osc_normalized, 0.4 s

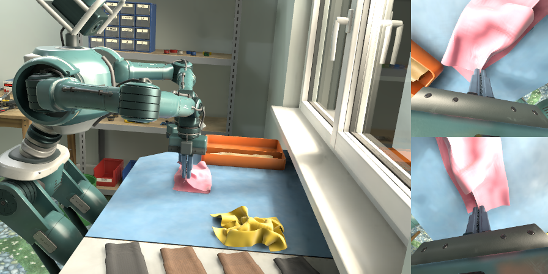R 409 -85 792, 0 1 -100, 100 -3 0, 2. L 376 86 781, 1 0 -100, -83 -56 0, 2. Base. Camera 520 -1227 1242, -5 96 -28, 100 7 6

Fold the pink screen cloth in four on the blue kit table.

[0.095, 0.002, 0.118, -0.001, 0.063, 0.048, 0.97, 0.171, 0.091, 0.157, -0.010, 0.056, -0.383, 0.99, 0.000, 0.000, 0.000]
